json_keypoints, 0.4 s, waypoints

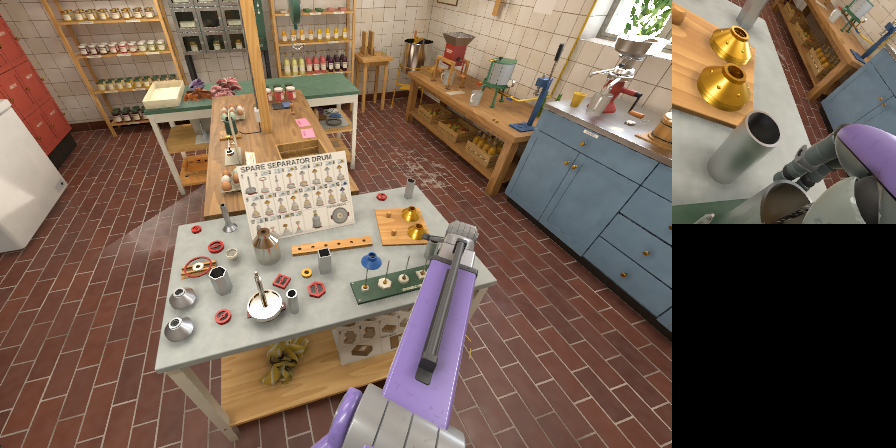R 360 -560 89, -2 -1 -100, 50 -87 0, 60, tips 15 9 122, 24 84 123, 6 84 123, -8 28 68, -17 31 60. Base. Camera 24 121 833, 61 -43 -67, -57 -82 0
{"arm": {"points": [361.3, -559.0, 208.8, 339.6, -525.4, 88.8, 379.4, -594.4, 88.8], "thumb": [14.6, 9.3, 122.1], "index": [24.3, 83.7, 123.2], "middle": [6.5, 84.1, 123.4], "ring": [-7.9, 28.2, 68.0], "little": [-17.3, 30.8, 60.0]}, "base": [0.0, 0.0, 0.000]}

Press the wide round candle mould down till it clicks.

{"arm": {"points": [358.0, -557.7, 238.7, 338.9, -524.0, 118.7, 377.6, -591.0, 118.7], "thumb": [14.6, 11.0, 122.1], "index": [24.3, 83.4, 123.2], "middle": [6.4, 84.0, 123.4], "ring": [-8.4, 30.4, 75.6], "little": [-18.2, 32.4, 67.2]}}
